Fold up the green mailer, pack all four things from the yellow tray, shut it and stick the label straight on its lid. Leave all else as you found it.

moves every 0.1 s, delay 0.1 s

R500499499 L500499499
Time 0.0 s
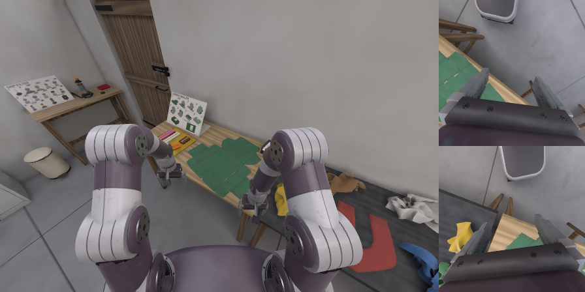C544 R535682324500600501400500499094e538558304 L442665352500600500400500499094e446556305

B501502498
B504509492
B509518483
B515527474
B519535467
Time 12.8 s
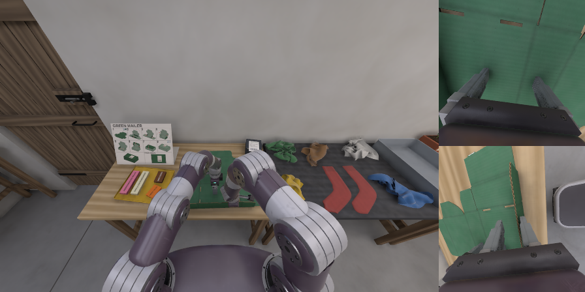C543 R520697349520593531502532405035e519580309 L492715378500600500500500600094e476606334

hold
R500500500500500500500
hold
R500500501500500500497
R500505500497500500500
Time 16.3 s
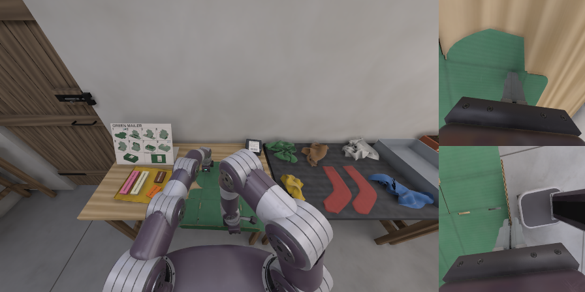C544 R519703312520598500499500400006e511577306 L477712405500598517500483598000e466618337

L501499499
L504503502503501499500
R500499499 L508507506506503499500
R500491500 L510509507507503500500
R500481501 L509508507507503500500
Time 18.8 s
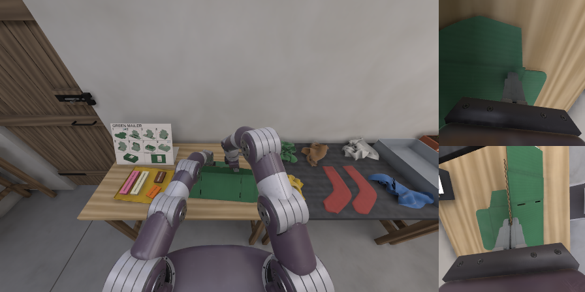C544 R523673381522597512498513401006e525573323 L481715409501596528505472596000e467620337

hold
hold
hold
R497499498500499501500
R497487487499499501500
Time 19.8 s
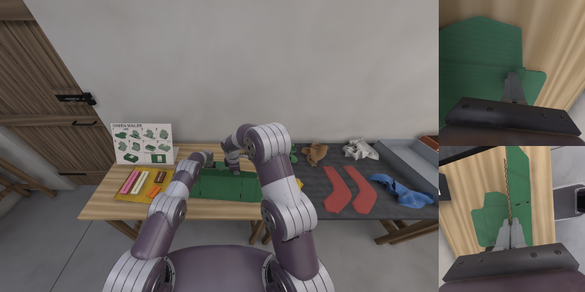C544 R521662364521598508499509400006e526558310 L481714409502596528504472596000e466619337

R498495446494500500500 L455493497495489494500
R498502445494500500500 L457494497494487492500
R498510446 L459496496493485492500
R499518447497500500500 L460496496493485492500
R499526451 L462497495494485492500
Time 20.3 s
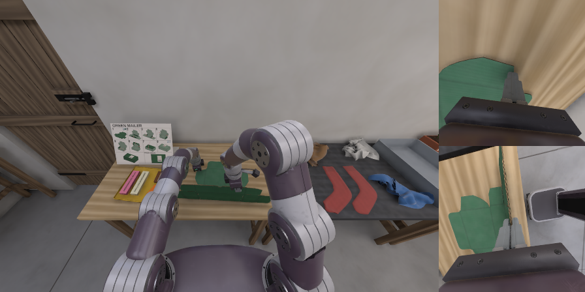C544 R520663337520598502500503400006e525551298 L460712408509598519480483596000e451618339

R500533455 L466497494494485492500
R500541462499500499500 L473498491493485492500
R501546467 L481498488493485492500
R501551472e473537524 L490498484494485491500
R501552478 L496497481494485491500
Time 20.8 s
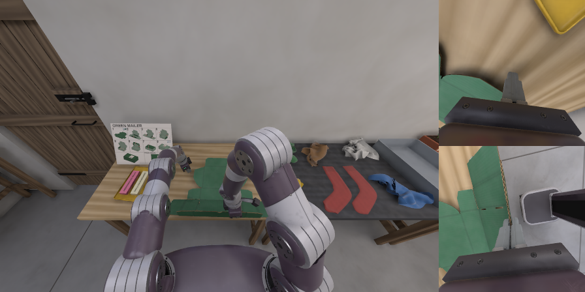C544 R519683317521598501500501400006e515562304 L445711404520597511453499588000e440618338

R501548484 L498497479493485492500
R502539490 L499497478493485492500
R502522495 L499497479493485491500
L499497480493485491500
L499497480493485492500
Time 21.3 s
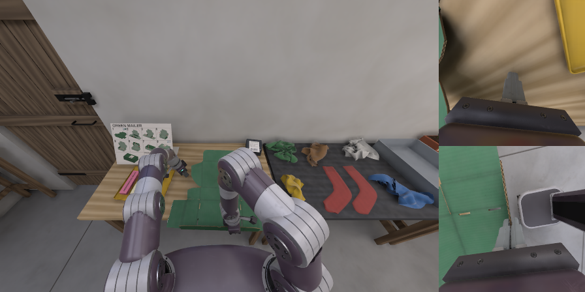C544 R519702312521598501500501400006e510577306 L444710394532594507432518571000e434611336

L499498479493485492500
L499498480494485491500
L499497480494485491500
L500497480493486491500
L500497480493486491500
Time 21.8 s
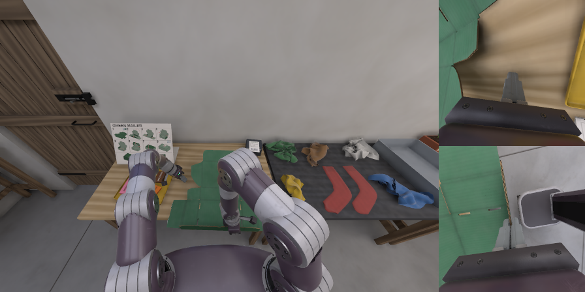C544 R519702312521598501500501400006e510577307 L443709384545589508419536547000e428606334

L499497481493485491500
L499497481493485492500
L499497481493485492500
L499497482494486492500
L499498489496492494500
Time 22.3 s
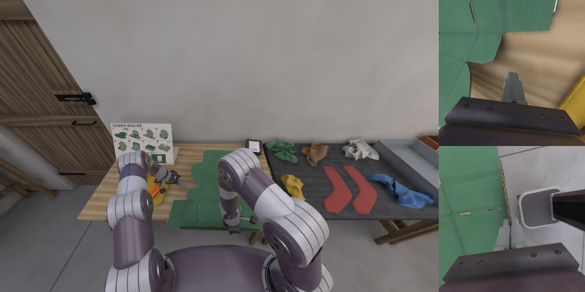C544 R519702312521598501500501400006e510577307 L442708374555583511417553519000e422603331

L501499495
L501499499500500500500
hold
hold
R501500501494500501500 L513502497500499500500
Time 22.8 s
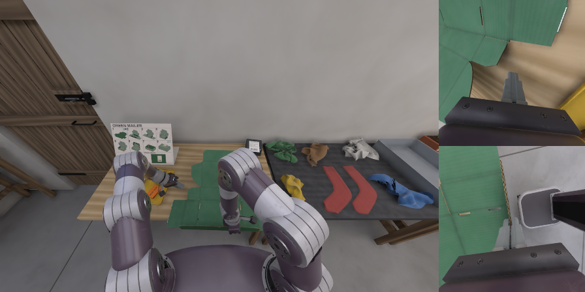C544 R519702312521598501500501400006e510577307 L442708372558581512418556514000e422603330

R500500504489500501500 L525506495
R502502506487500500500 L529506493
R503503507486500500500 L525497487
R502502505483500501500 L521488480
R499501504482500502500 L517483474
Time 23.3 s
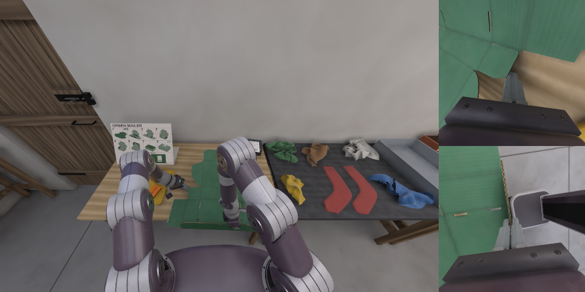C544 R520702315521596481500481402006e511579321 L453709368557581512418556513000e429598330

R498502505482499502500 L515481473
R499502506483499501500 L516479475
R500502506483500501500 L520480479
R500502506483500501500 L525484484
R500501505484500501500 L530489489
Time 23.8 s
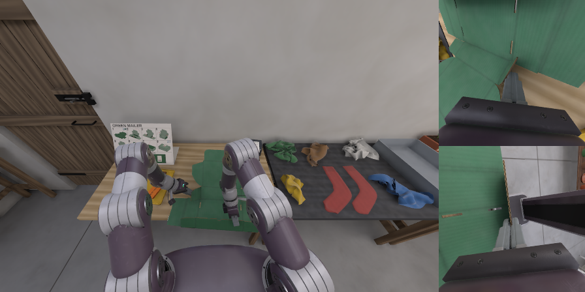C544 R519703319519586452501451413006e516589329 L461699357557581513418556513000e434586326

L534495494
R501500500499501501500 L535500499
R501499496508501500500 L530505503
R500498493514500500500 L522507505
R500498492516499500500 L512504503
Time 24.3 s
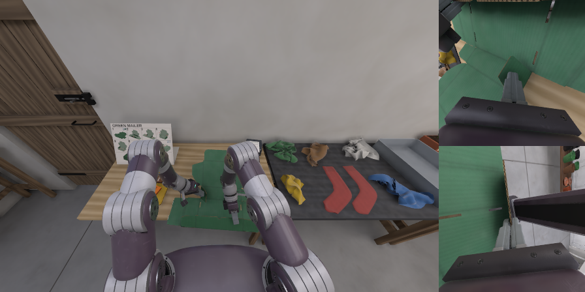C544 R519703319519584450500449414006e515588328 L477699356557581512418556513000e445587327

R501498493516499499500 L498498500
R501498494516499499500 L476491494500499500500
R502499495516499499500 L459487490
R502499496517498499500 L454489487500499500500
R501499497517498499500 L457495484499499502500
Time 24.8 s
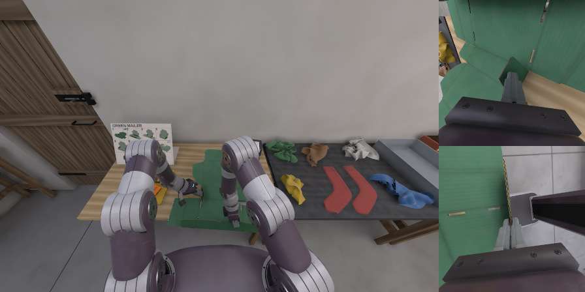C544 R519703317520595477501477403006e511579321 L467697354557581513418556512000e436583325

R500499497514499500500 L467502478498499504500
R500499496512500500500e496498491 L476507474498499505500e483497495
R501500497510500500500 L481510469497499505500
R501501499507499500500e501501485 L479513462497499507500e492500498
R501501501 L478515455496499508500
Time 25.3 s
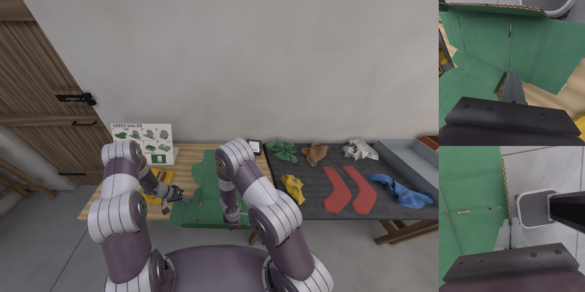C544 R519703315521598500502499400006e508577313 L452700342552585511415551509000e426583321

R502500503 L479514452496499507500
R502500504 L483511452497499506500
L491508450498499504500
R502500501500500500500 L503503452498500503500
L522500468
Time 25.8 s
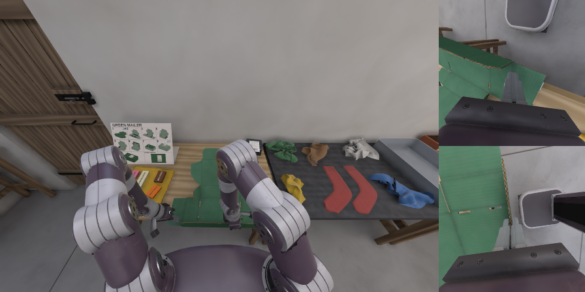C544 R519701316520598501503500400006e509576313 L444704318544590509410543504000e418583312

L533500488
L530500508
L521499522
R500500499 L514499530
L514499531
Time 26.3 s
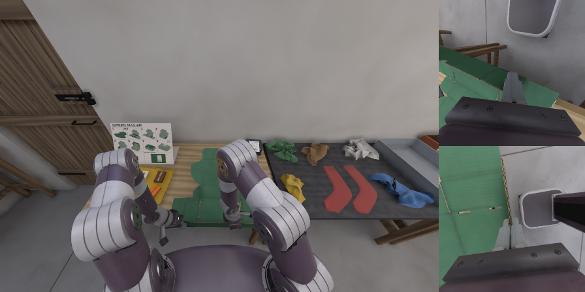C544 R519701317520598501503500400006e509576314 L456704318542590507409542504000e431583317

L519499528
L526499522
L531499513
L533499503
L532498493
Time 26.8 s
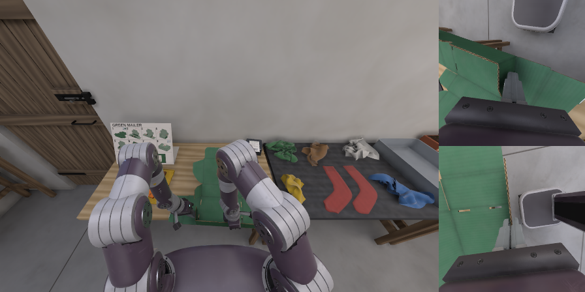C544 R519701317520598501502500400006e509576313 L470705329542590507409542505000e445583320

L529498485
L523499480
L515499480
L507499487
L502500494
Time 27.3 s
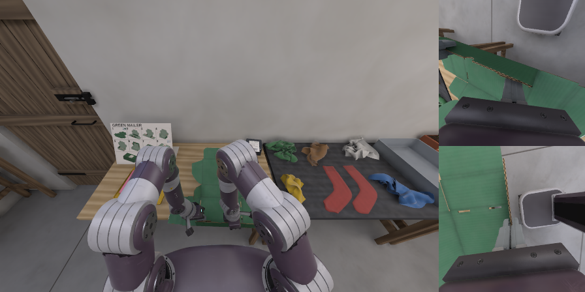C544 R519701317520598501503500400006e509576313 L480704322542590508409542505000e455583316

hold
hold
hold
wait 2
R501501499
hold
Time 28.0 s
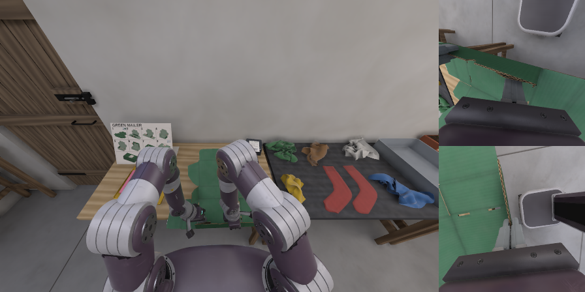C544 R519702317520598501503500400006e509576314 L480704322543590507410542505000e455583316

hold
L489493514501502501500
L478485528501506502500
L479477529503517505500
L487472523505528509514
L492473519506534511500
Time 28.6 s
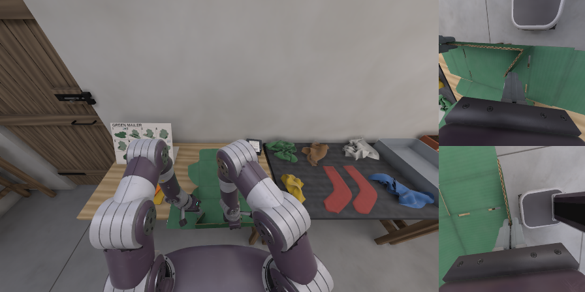C544 R519702317520598501503500400006e509576313 L473696332538593502411536527000e451574318

L494478519507536512539
L493487520507537512500
L493493522507538511526
L492495523506537511500
L492495524507537512525
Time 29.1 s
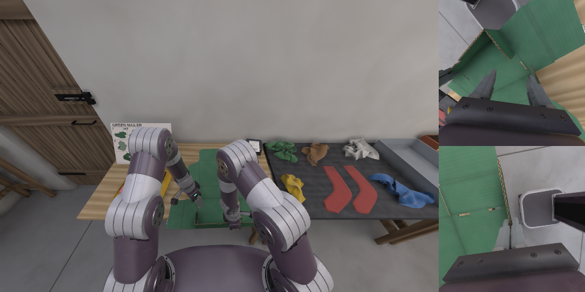C544 R519701317520598501503500400006e509576313 L468689343517598495443514581065e456568320

L492495524507537512500
L493495522507534511500
L496497514504522508500
hold
hold
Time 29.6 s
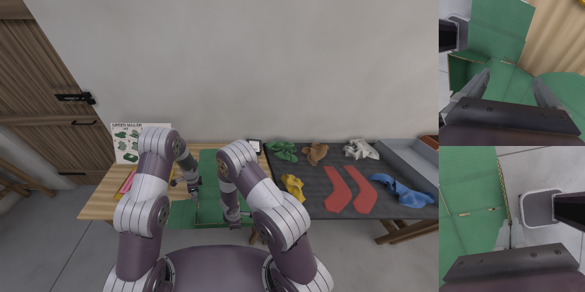C544 R519701317520598501503500400006e509576313 L465688352500600499485501599090e460568320

hold
hold
L498510500501498500500
L496520499501496500500
L496520491500496500500
L499512482
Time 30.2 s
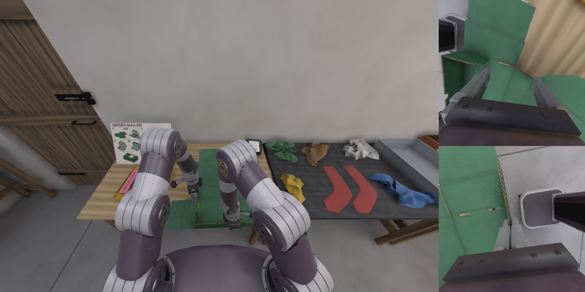C544 R519701317520598501503500400006e509576313 L464693352500600500481500598090e460572323

L501505475
L502502470
L502503468
L502504471498500500492
L501503482
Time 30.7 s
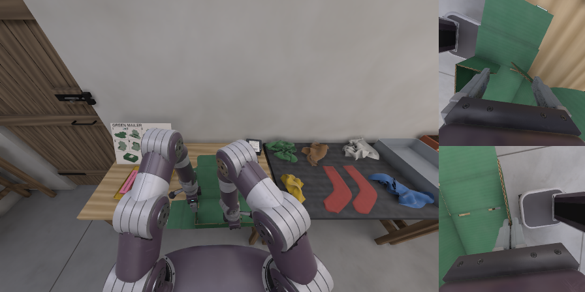C544 R519701317520598501503501400006e509576314 L464695339500600502480499598090e461570321

L500503492499500500488
L500504498
L501505499
L501505500
hold
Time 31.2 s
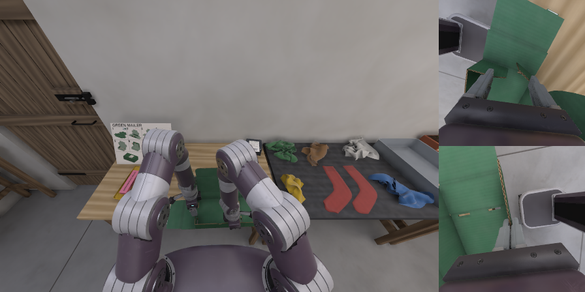C543 R519702317520598501503500400006e509576314 L465696337500600500479500598075e462571321

hold
R501502499500500500518
hold
hold
hold
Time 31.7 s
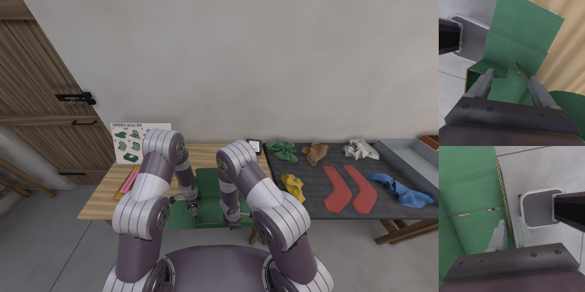C543 R519702317520598501503500400024e509577314 L465696337500600500479500598075e461571321

R501493500498501500500
R503483500495502500500
R504477501492502500500
R505476500492503501495
R512481505492511505500
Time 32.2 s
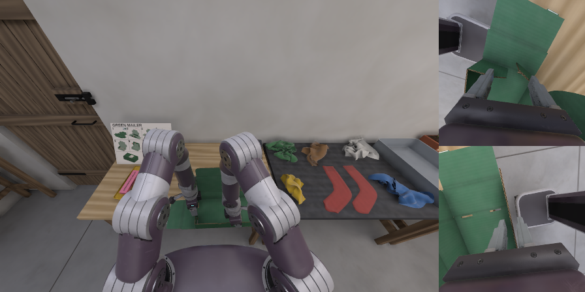C543 R521694317520598492500492400022e513569315 L465696337500600501479499598075e462571321

R525487516492524509492
R534494526493533512500 L500505499499501500500
R537498530495537513495
R536500534498538513500
R534501536501538512500
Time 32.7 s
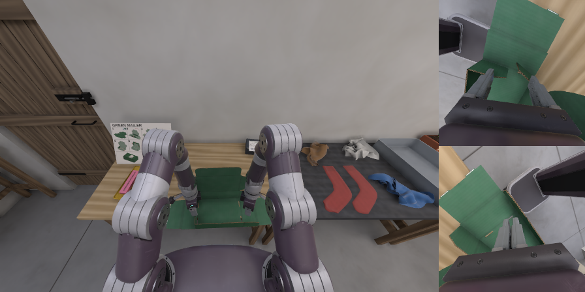C544 R537690330490597479450477416007e543568323 L464696337500600500480500598075e461571321

R532503538502538512500
R531504540503538512493
R527507544506536514500
R520511549511532516500
R513514554516528519500
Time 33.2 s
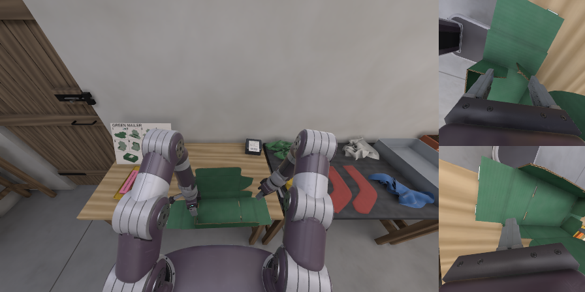C543 R552694353458591504417463459000e568578326 L464696337500600500480500598075e461571321

R508516558520526520500
R495516543517520515500
R475515517510510507500
R465511493
R469507479
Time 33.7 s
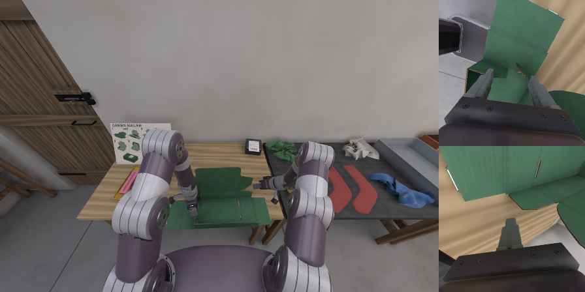C544 R547702368445576536416453473000e572592330 L464696337500600500480500598075e461571321

R479504472
R485503469
R485503467
R483501468
R477500472
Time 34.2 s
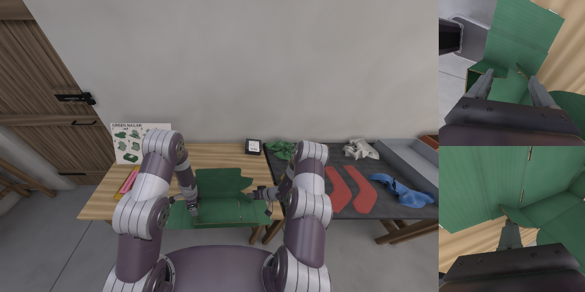C543 R539703354446576536416453473000e569591331 L464696337500600500480500598075e461571321

R472499479
R468499487
R465499495
R466500504
R470500513
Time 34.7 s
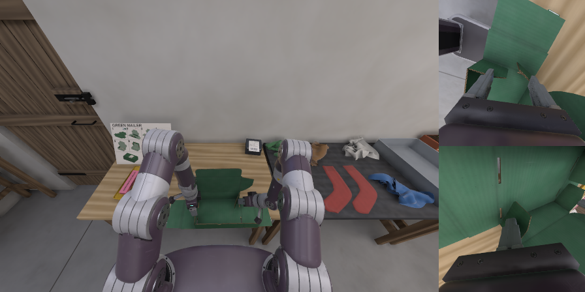C544 R522703349446576536416453473000e555591334 L464696337500600500480500598075e461571321

R477501519
R484501522
R491500517
hold
R510496492
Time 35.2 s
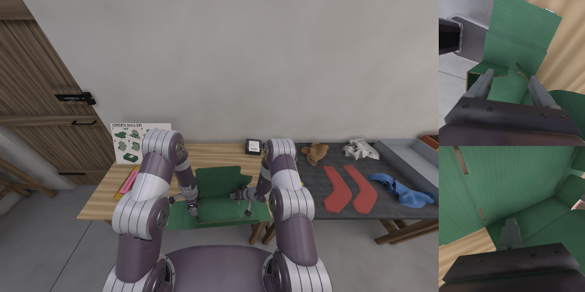C544 R515704357445576535416452473000e547591335 L464696337500600500480500598075e461571321

R526493476
R540492469500500500500
R547495473
R537497483499500500500
R518499492
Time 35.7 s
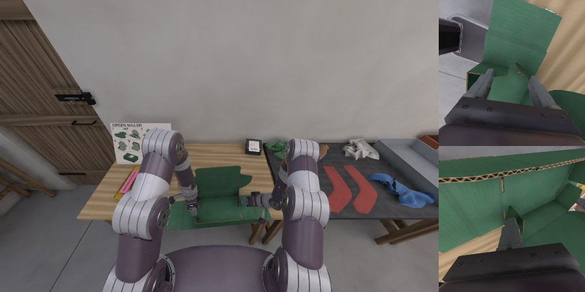C543 R534701345445576535416452473000e567589330 L464696337500600500480500598075e460571321

hold
hold
hold
hold
hold
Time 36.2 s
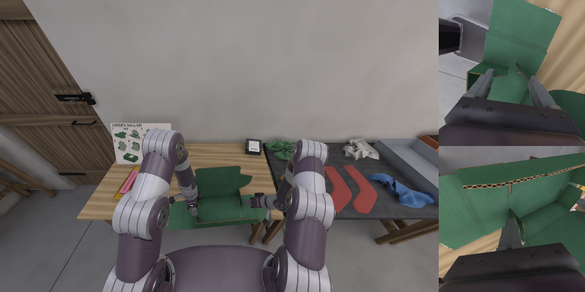C543 R535701345446576535416453473000e568589330 L464696337500600500480500598075e461571321

R499499500
hold
hold
R502499498
R514500490495500498500
R527502481490501496500
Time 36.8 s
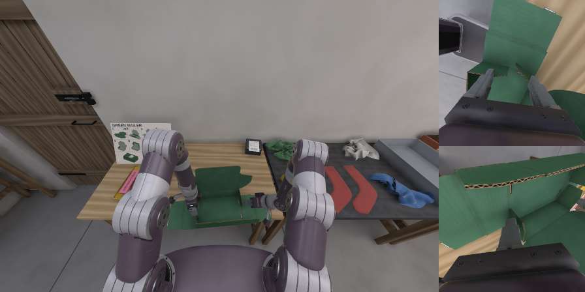C544 R537701344446578533416453474000e570588329 L464696337500600500480500598075e461571321

R532503476485501494500
R529504473482501493500
R526503471482502493500
R524503467484502493500
R517502459489501495500
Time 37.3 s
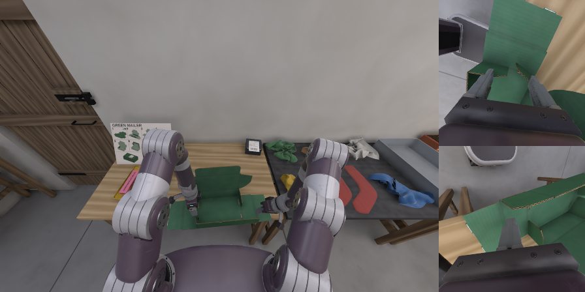C543 R552703330456589511411457490000e578583323 L464696337500600500480500598075e461571321

R506501454493500497500
R485500464
R468500481
R468500501
R477499518
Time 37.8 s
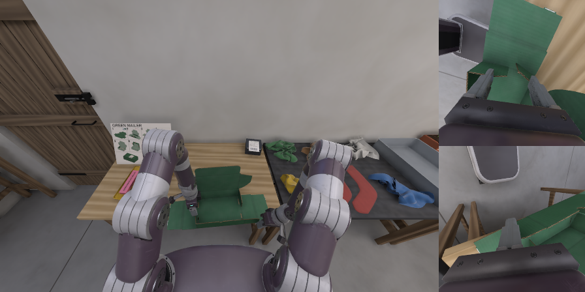C543 R544704317458591506409458492000e574583324 L464696337500600500480500598075e461571321

R484499528
R485500530
R480500528
R475500524
R471499515
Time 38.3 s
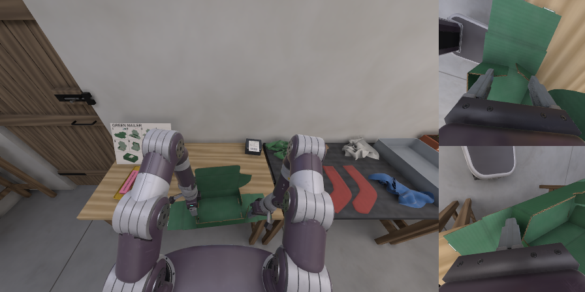C543 R534704331458591505409458492000e559582330 L464696337500600500480500598075e461571321

R468499505
R468499494
R469499485
R476499480
R484499479
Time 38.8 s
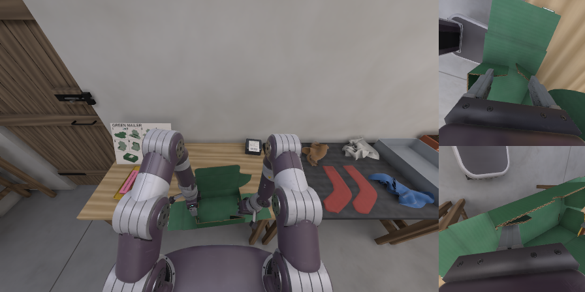C543 R519703328458590506409458492000e544583330 L464697337500600500480500598075e461571321

R492500485500500500500
R499499496
R513498512
R528497525
R540495525
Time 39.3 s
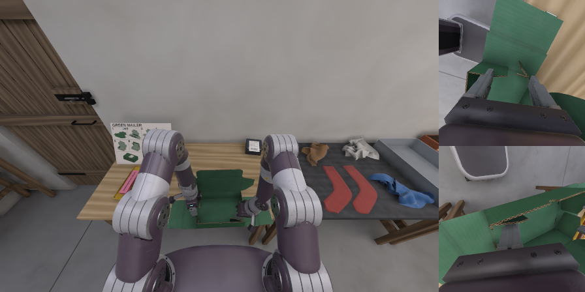C544 R523703329458590506409458492000e548582330 L465697337500600500480500598075e461571321

R545493518
R546493509500500501500
R546496501499500502500
R546501492497500504500
R545505486497500506500
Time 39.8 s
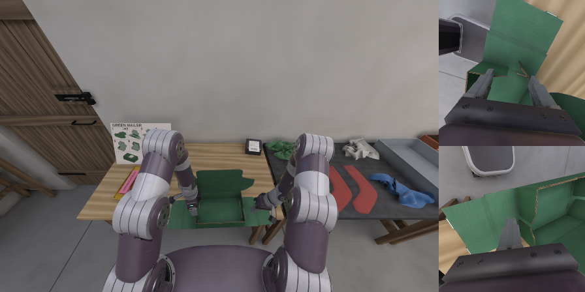C544 R547701333454589504411455493000e571581325 L464697337500600500480500598075e461571321

R544507483496500507500
R544508482496500506500
R544510482496500506500
R542513483496500505500
R537522487497499503500
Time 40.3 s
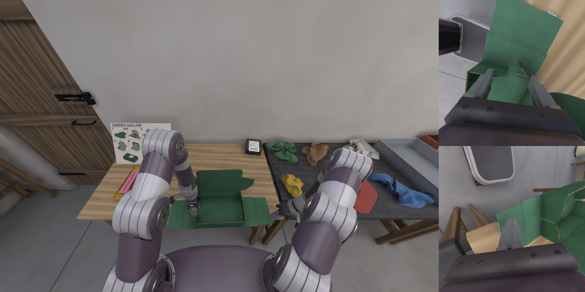C544 R570706324444583499417444496000e594590315 L464697337500600500480500598075e461571321

R530529492
R517521496500500500500
R506508498
hold
hold
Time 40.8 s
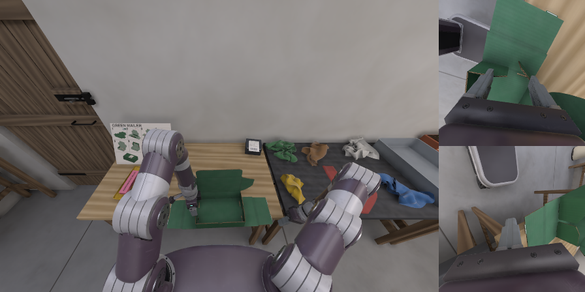C544 R579714322443582498418443496000e601599313 L464697337500600500480500598075e460571321

hold
R499499500
hold
R498499501
hold
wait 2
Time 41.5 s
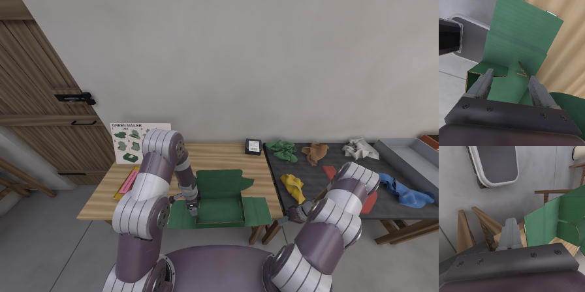C544 R578714322443582498418443496000e600599313 L464697337500600500480500598075e461571321

L499501499
L499498499
L499497501
L499497503
L499501502
